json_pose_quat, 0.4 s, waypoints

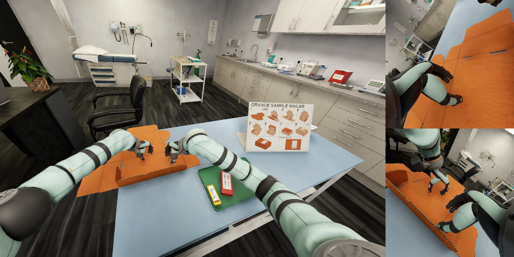R 553 -118 118, 2 28 -96, 99 14 7, 35, tips 12 15 105, 18 64 105, 3 63 105. L 674 -24 42, -2 0 -100, -72 69 1, 44, tips 12 -11 105, 18 -68 106, 3 -68 106. Base. Head -23 26. Camera 173 -37 561, 73 -35 -58, -38 -92 7
{"right": {"position": [0.553, -0.118, 0.118], "rotation": [0.084, -0.645, -0.750, -0.116], "gripper": 0.035, "thumb": [0.012, 0.015, 0.105], "index": [0.018, 0.064, 0.105], "middle": [0.003, 0.063, 0.105]}, "left": {"position": [0.674, -0.024, 0.042], "rotation": [0.008, 0.391, -0.920, -0.003], "gripper": 0.044, "thumb": [0.012, -0.011, 0.105], "index": [0.018, -0.068, 0.106], "middle": [0.003, -0.068, 0.106]}, "base": [0.000, 0.000, 0.000], "head": [-0.397, 0.462]}

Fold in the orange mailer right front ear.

{"right": {"position": [0.532, -0.128, 0.115], "rotation": [0.091, -0.667, -0.728, -0.130], "gripper": 0.036}, "left": {"position": [0.674, -0.023, 0.003], "rotation": [0.004, 0.393, -0.919, -0.001], "index": [0.018, -0.067, 0.106], "middle": [0.003, -0.067, 0.106]}, "head": [-0.395, 0.462]}
